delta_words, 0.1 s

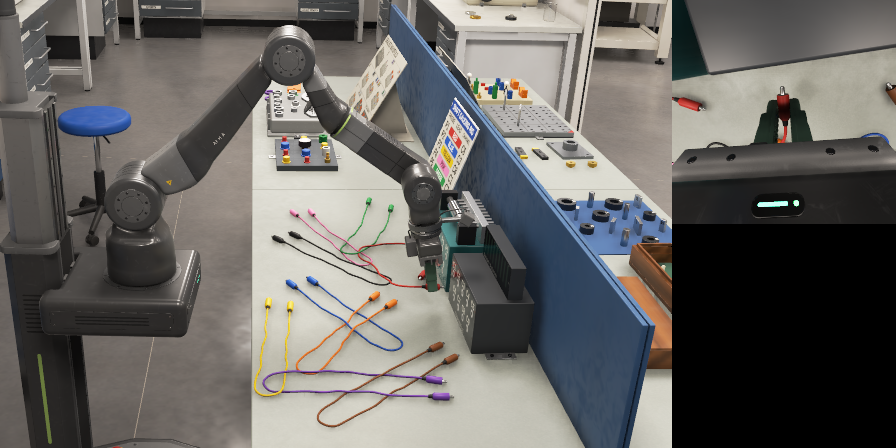R 233 862 1612, 17 98 1, 3 1 -100, 12. Base. Camera 1786, 1 41 91, 100 -3 0

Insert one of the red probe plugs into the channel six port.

R right 12 down 19 near 3 ccw 3 close 12 B500500500
